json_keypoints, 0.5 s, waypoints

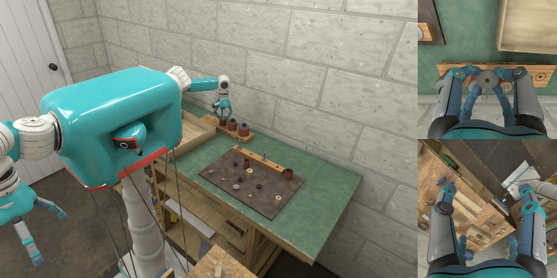R 298 -379 455, 1 -9 -100, 2 100 -9, 126, tips 0 -73 123, 72 0 123, 0 72 123, -72 0 123. L -42 676 135, 1 0 -100, -71 -70 0, 34, tips 0 24 123, 24 0 123, 0 -23 123, -23 0 123. Base. Camera 775 -360 901, -55 61 -58, 75 66 -1
{"right": {"points": [296.5, -368.5, 574.3, 296.1, -451.8, 461.1, 299.2, -306.3, 448.3], "thumb": [0.0, -72.6, 123.2], "index": [72.5, 0.0, 123.2], "middle": [0.0, 72.4, 123.3], "ring": [-72.4, 0.0, 123.2]}, "left": {"points": [-42.9, 676.5, 255.0, -61.0, 657.1, 134.9, -22.6, 694.9, 135.1], "thumb": [0.0, 23.9, 122.5], "index": [24.0, 0.0, 122.8], "middle": [0.0, -23.4, 123.1], "ring": [-23.2, 0.0, 123.1]}, "base": [0.0, 0.0, 0.000]}

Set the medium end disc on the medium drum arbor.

{"right": {"points": [297.1, -368.5, 573.7, 296.5, -451.8, 460.6, 299.7, -306.3, 447.7]}, "left": {"points": [-92.8, 737.0, 236.9, -105.9, 723.6, 116.9, -78.4, 750.6, 117.0], "thumb": [0.0, 18.9, 120.5], "index": [14.1, 1.0, 118.9], "middle": [2.0, -14.4, 120.0], "ring": [-13.2, 1.0, 119.2]}, "base": [0.1, 0.0, 0.000]}
